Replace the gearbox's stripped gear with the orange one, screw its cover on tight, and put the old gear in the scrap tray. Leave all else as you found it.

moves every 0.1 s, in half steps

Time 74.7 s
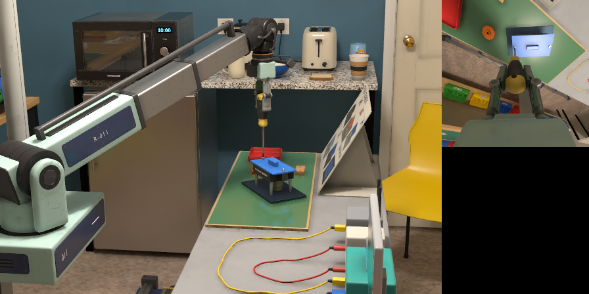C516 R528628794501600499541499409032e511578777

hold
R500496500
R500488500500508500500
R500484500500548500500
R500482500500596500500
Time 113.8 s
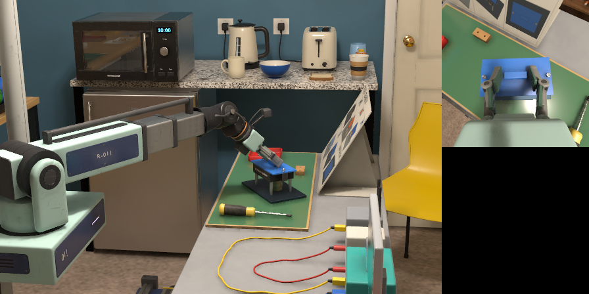C516 R534667779566569530541500409058e480628744

R500500500
R500490500
R500472500
R497452494500504497500
R490438485501510490500
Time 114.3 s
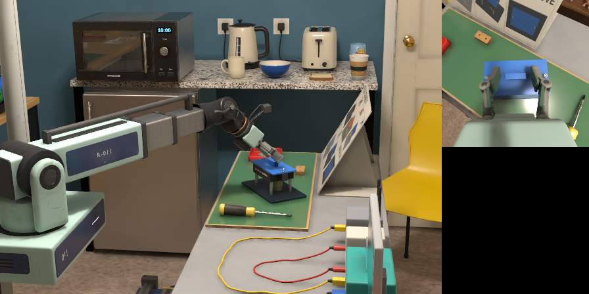C516 R534664779566569529540500408058e480625744

R472446463502518480497
R451470435502524472500
R435502412502530463500
R426526398502534460500
R422544396504536457500
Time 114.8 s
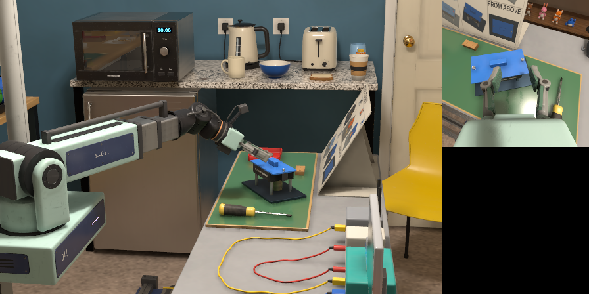C516 R523660764584552515521494402055e462628737

R422550396504536457500
R423556398506534456497
R425560399506532456500
R428560405507532454500
R429558409506530456500
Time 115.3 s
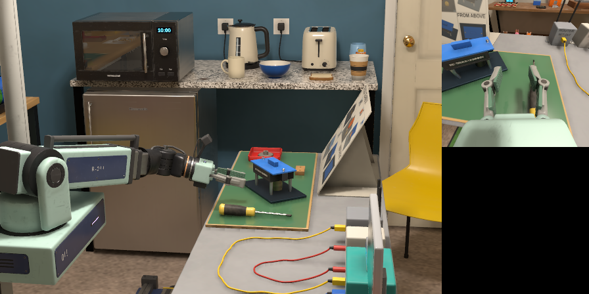C516 R507672743597522495496496400052e440651726

R441550423506526462500
R456540439505520472500
R472528463504512481500
R485516481
R496506493500504497500
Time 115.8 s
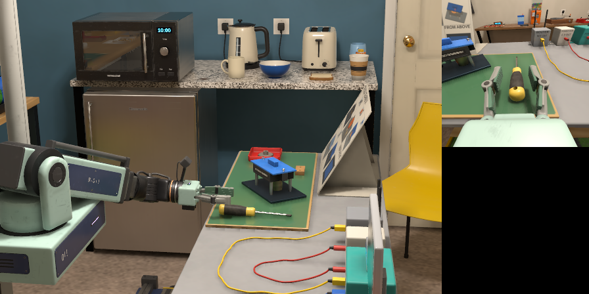C516 R499679733599505485485500401052e432666722

hold
hold
hold
R506510497
R511522497
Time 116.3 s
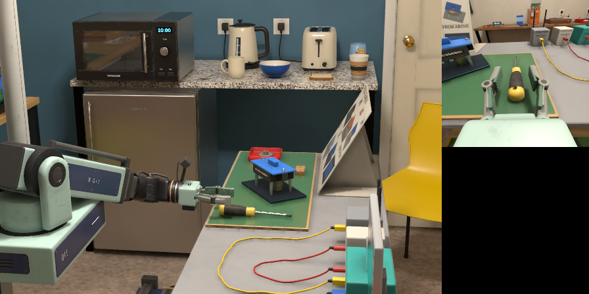C516 R500679732599505484484500401052e432666722

R517540497
R517550497
R513548498
R506538500
R501522501
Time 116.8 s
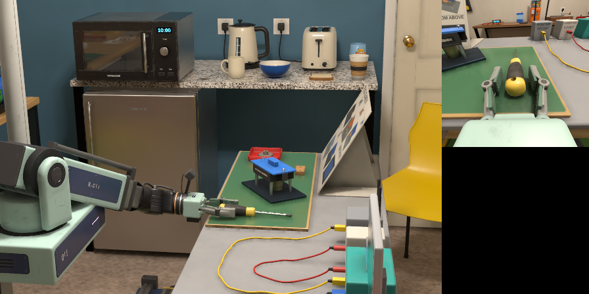C516 R503688732599505484484500401052e435673722

R500510500
hold
R500500500500500500460
R500500500500500500460
R500500500500500500460
R500500500500500500460
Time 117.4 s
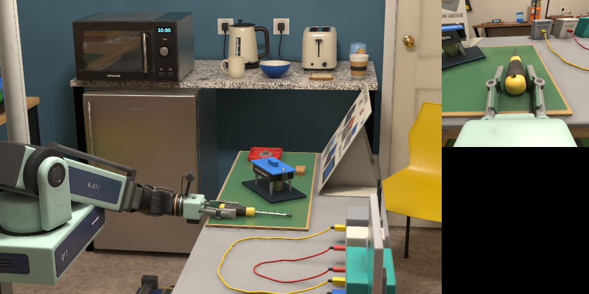C516 R502689732599505484484500401032e435674722

R500500500500500500467
hold
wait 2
R500482500500500503500
R501460501502500507500
R503428508506500520500
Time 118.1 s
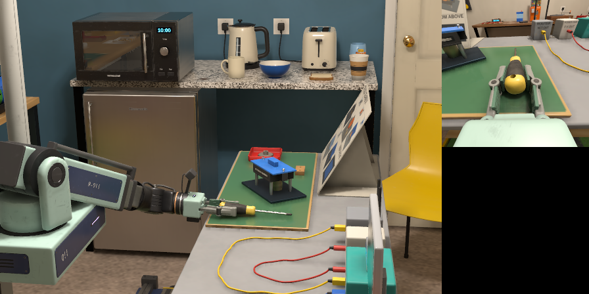C516 R503687732598507484484500401032e435672722

R506404514510500531500
R509392522513500539500
R512390528513500542500
R518394533514500543500
R524394536513500545500
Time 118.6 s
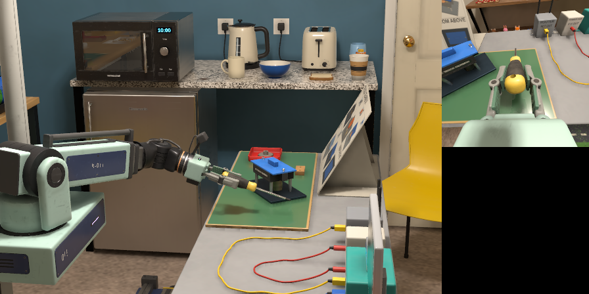C516 R505666736593535485483504402032e438642724

R530396539514502546500
R535396541513502548500
R540400543513504548500
R545404542514502549500
R550412544514504549500
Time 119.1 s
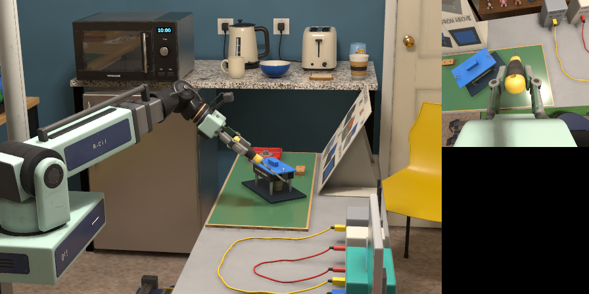C516 R512645745574566488479507402032e454611732

R554416542513504551500
R557422545513506551500
R561428543512506552500
R564436543512506552500
R565442545510504551500
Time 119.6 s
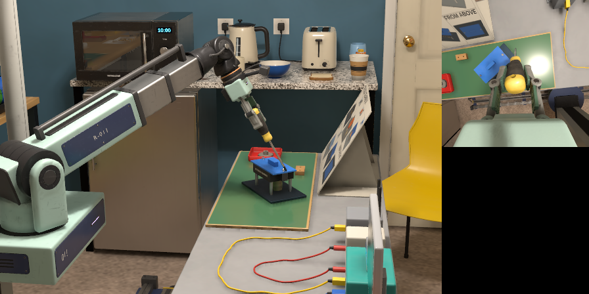C516 R524629754545589493473507404032e481586741

R567452546510504551500
R568462547510506551500
R568478542510506548500
R562494533509506544500
R547512522505504532500
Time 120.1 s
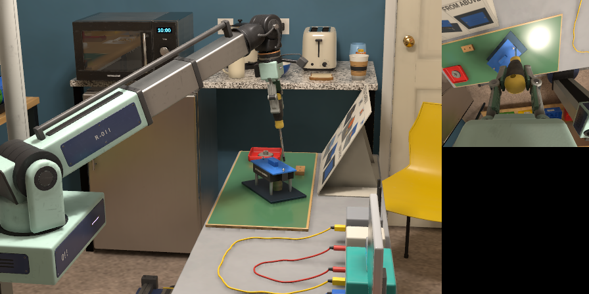C516 R536622762514599499468503405032e513573748

R530524512504504523500
R514524505
hold
hold
hold
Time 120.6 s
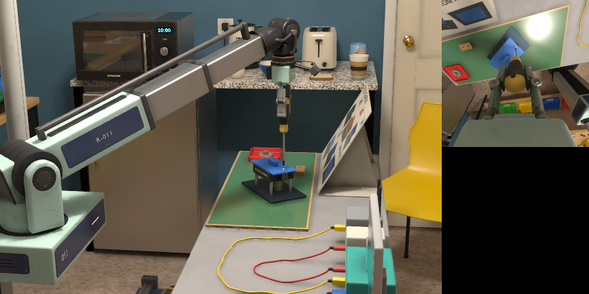C516 R541626764501600501466501406032e522576749

R500500500500506500500
R500504500500536500500
R499508501500572500500
R499512501499600499500
R499514501499606499500
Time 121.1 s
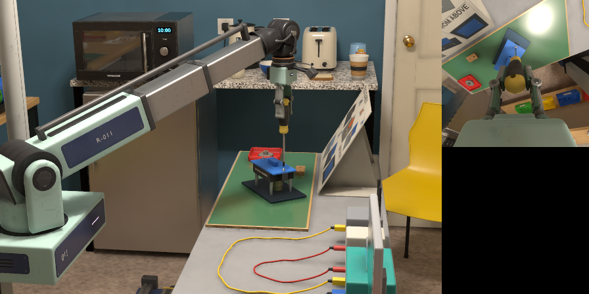C516 R541627764501600500438501422032e522577750

R500516500500578500500
R500518500500550500500
R500512500500562500500
R501508501500596500500
R501508501500628500500
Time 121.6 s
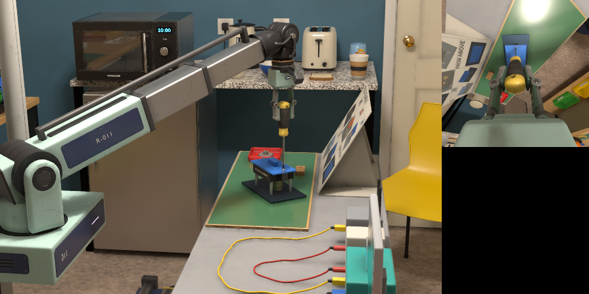C516 R541628764501600499406501466032e522578750

R503508500500642500500
R503506500500646500500
R503506500500648500500
R501506499500648500500
R500506500501648499500
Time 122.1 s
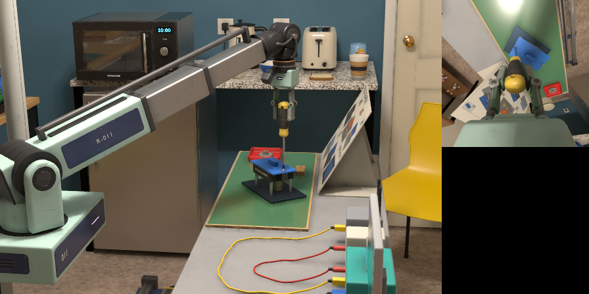C516 R541629764500600499423501563032e523579751

R500506500501646499500
R500506500500646500500
R503506500500646500500
R503506500500648500500
R501506499500648500500
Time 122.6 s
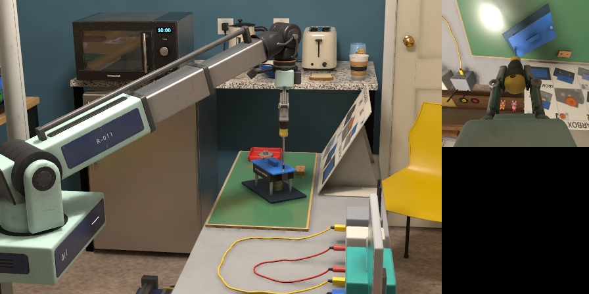C516 R541629764499600499517501599032e523579750

R500506500501648499500
R500506500501648499500
R500506500501648499500
R500506500500648500500
R500506500500648500500
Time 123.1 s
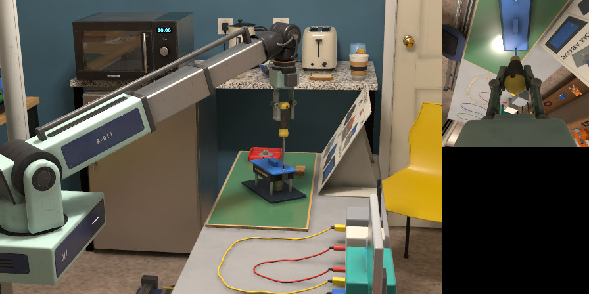C516 R541629764499600501594501534032e523579749

R500506500500648500500
R500506500500640500500
R500506500500600500500
R500506500500554500500
hold
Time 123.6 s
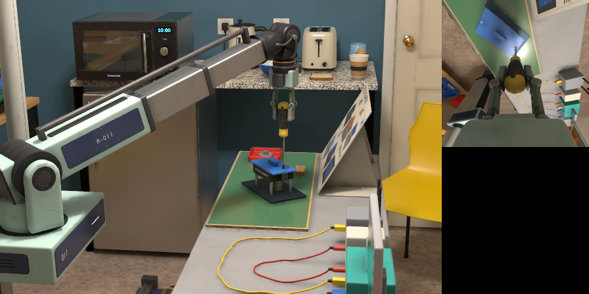C516 R541629764500600501588501452032e522579749

hold
hold
hold
R500496500
R500488500500492500500
R500484500500450500500
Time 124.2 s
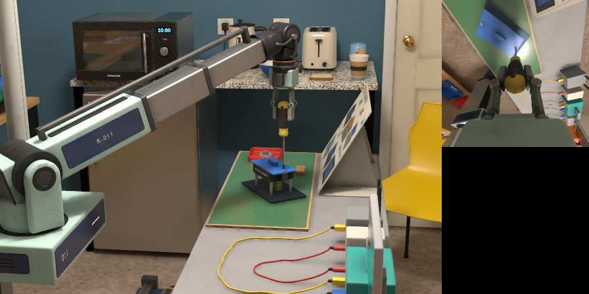C516 R541628764500600501588501452032e522578749

R500482500500402500500
R503490500500364500500
R503496500500350500500
R501498499500348500500
R500500500500346500500
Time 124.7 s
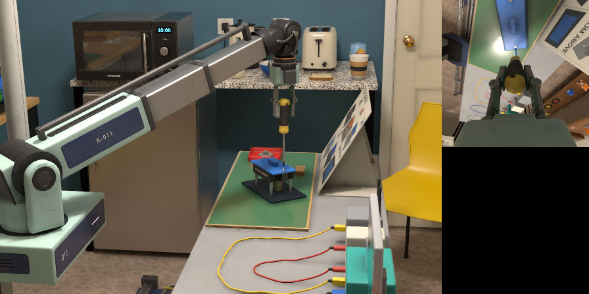C516 R541626764499600501590501543032e523576749

R500500500500346500500
R501500501500344500500
R500500500500346500500
R500498500500346500500
R499498501500346500500
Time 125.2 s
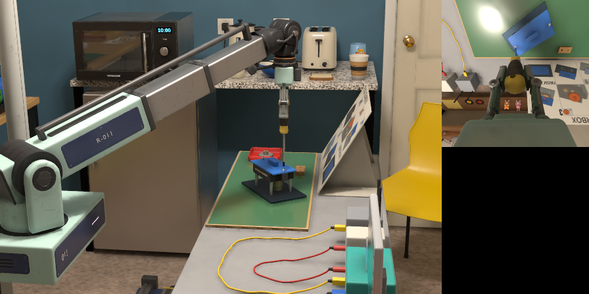C516 R541626764499600500502500600032e523576750

R499498501500344500500
R499500501500344500500
R500500500500344500500
R500500500500344500500
R500500500499344499500
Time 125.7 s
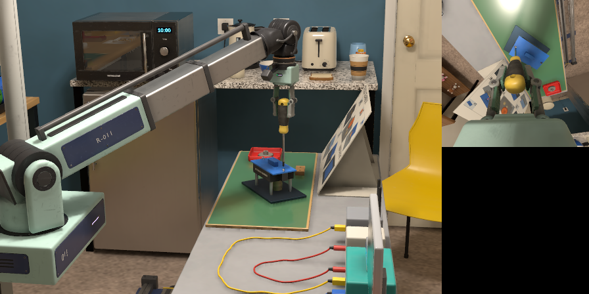C516 R541626764500600499411500545032e522576750

R500500500499346499500
R500500500500346500500
R500500500500346500500
R500500500500344500500
R499504501500344500500
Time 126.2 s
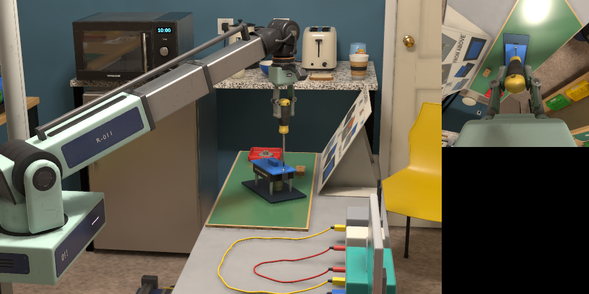C516 R541626764501600500420501441032e522577750

R499508501500352500500
R500516500500394500500
R499520499500450500500
R499516499500530500500
R500508500500592500500
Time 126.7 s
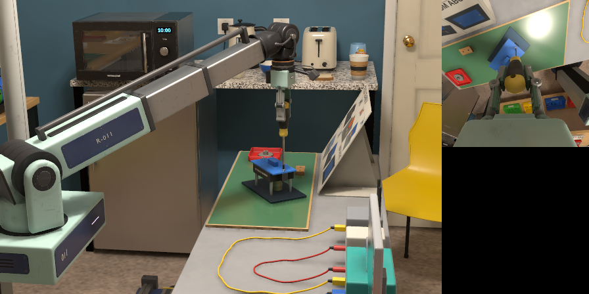C516 R541629764501600500454501411032e521579750

R501508501500634500500
R501506501500650500500
R501506501500656500500
R501506501500658500500
R501506501500658500500
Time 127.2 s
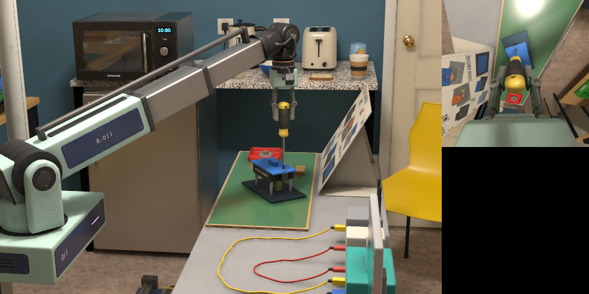C516 R541629764501600499400501497032e522579750

R500506500500658500500
R501506499501656499500
R501506499501656499500
R501506499500658500500
R503506500500658500500
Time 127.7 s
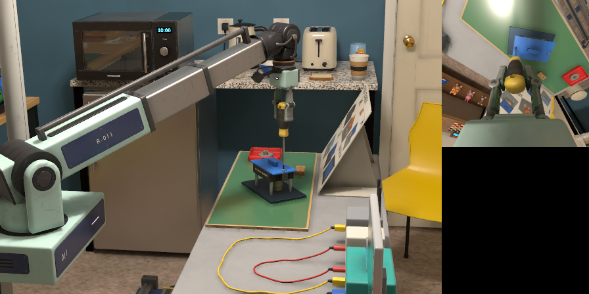C516 R541629764500600499453501588032e522579750

R501506501500658500500
R500506500500656500500
R500506500500658500500
R500506500500658500500
R500506500500658500500
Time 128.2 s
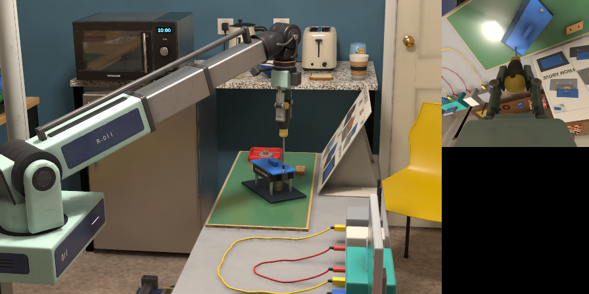C516 R541629764499600500558501581032e523579750

R500506500500656500500
R500506500500656500500
R500506500500658500500
R500506500500658500500
R500506500500650500500
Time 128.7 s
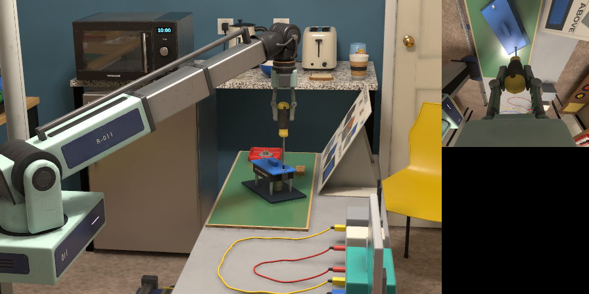C516 R541629764499600501599501484032e522579749

R500506500500608500500
R500506500500560500500
hold
hold
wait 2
R500496500
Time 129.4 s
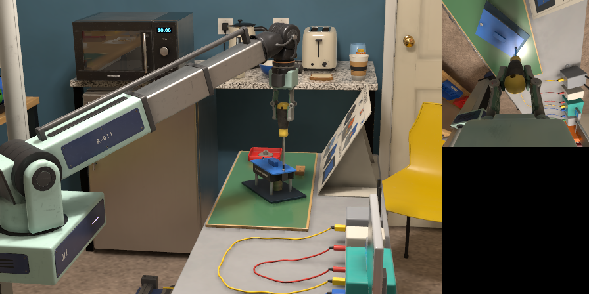C516 R541629764500600501587501450032e522579749

R500488500500494500500
R500484500500452500500
R501484499500404500500
R501490499500366500500
R503496500500350500500
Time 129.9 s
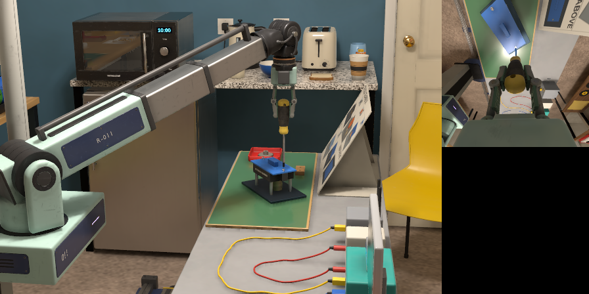C516 R541627764499600501600501501032e522577749

R500498500500346500500
R500500500500344500500
R500500500500346500500
R501500501500346500500
R501500501500346500500
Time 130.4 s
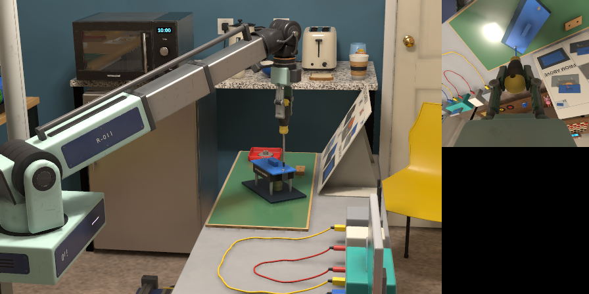C516 R541627764499600500544500590032e523577750

R501500501500344500500
R500500500500344500500
R500498500500344500500
R499498501500344500500
R499498501499346499500
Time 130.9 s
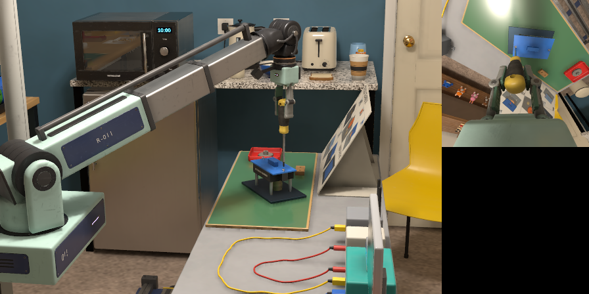C516 R541626764500600499439500579032e523577750

R499500501499346499500
R500500500500346500500
R500500500500344500500
R500500500500344500500
R499500499500344500500
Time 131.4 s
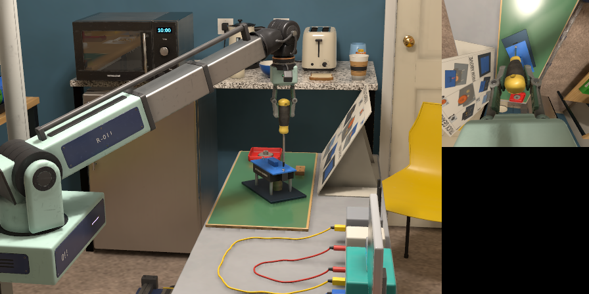C516 R541627764501600500402501481032e522577750

R499500499500344500500
R499504499500344500500
R500510500500354500500
R500516500500394500500
R500520500500450500500
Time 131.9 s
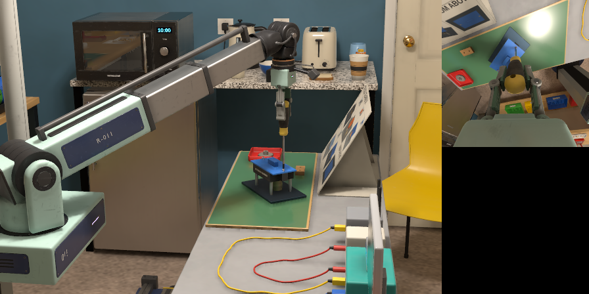C516 R541628764501600500461501408032e522578750

R500514500500528500500
R500508500500592500500
R501508501500636500500
R501506501500652500500
R501506501500656500500
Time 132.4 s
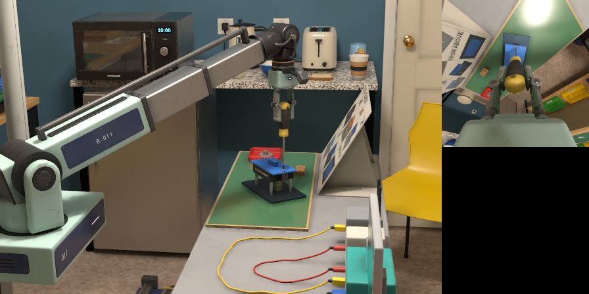C516 R541629764501600500411501454032e522579750

R501506501500656500500
R501506501500658500500
R500506500500658500500
R500506500500658500500
R500506500500656500500
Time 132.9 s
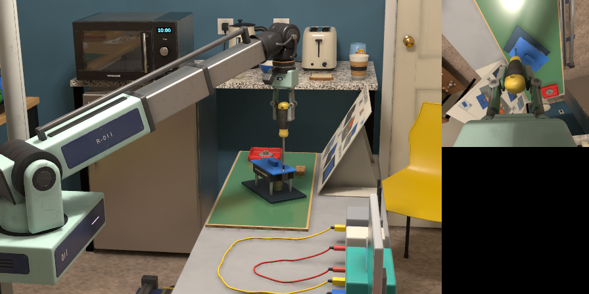C516 R541629764500600499420501559032e522579750

R500506500500656500500
R500506500500658500500
R501506499500658500500
R501506499500658500500
R501506499500658500500
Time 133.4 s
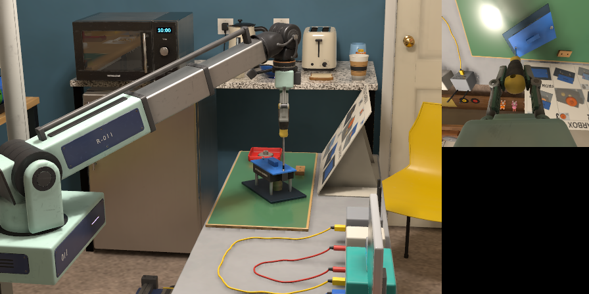C516 R541629764499600499517501598032e523579750

R500506500500658500500
R500506500500658500500
R500506500500656500500
R500506500500656500500
R500506500500658500500
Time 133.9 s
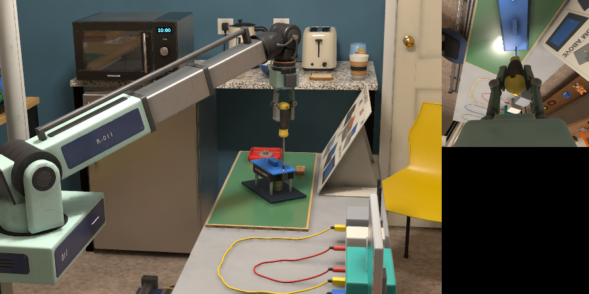C516 R541629764499600501592501539032e523579749

R500506500500658500500
R500506500500650500500
R500498500500608500500
R500488500500552500500
R500484500500474500500
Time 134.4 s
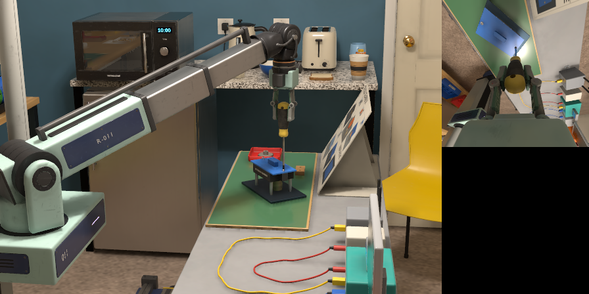C516 R541628764500600501588501453032e522579749

R500482500500410500500
R500490500500366500500
R503496500500350500500
R501498499500346500500
R503500500500346500500
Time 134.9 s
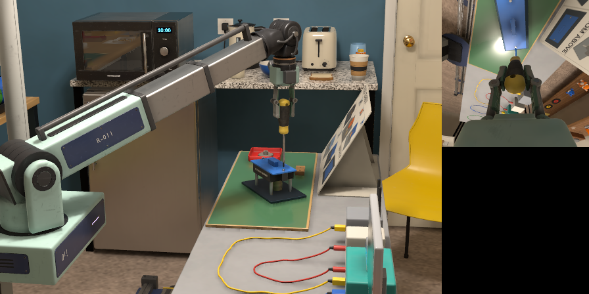C516 R541627764499600501590501543032e523577749

R500500500500346500500
R501500501500344500500
R499500501500344500500
R500500500500344500500
R499500501500346500500
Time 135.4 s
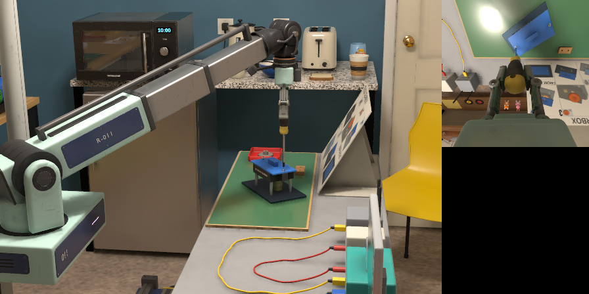C516 R541627764499600499501501600032e523577750

R500500500500346500500
R500500500500346500500
R500500500500344500500
R499498501500344500500
R499498501500344500500
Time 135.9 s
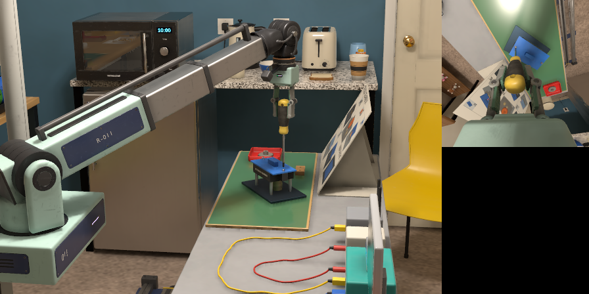C516 R541627764500600499411500546032e522577750

R499498501500344500500
R500500500500346500500
R500500500500346500500
R500500500501346499500
R500504500501344499500
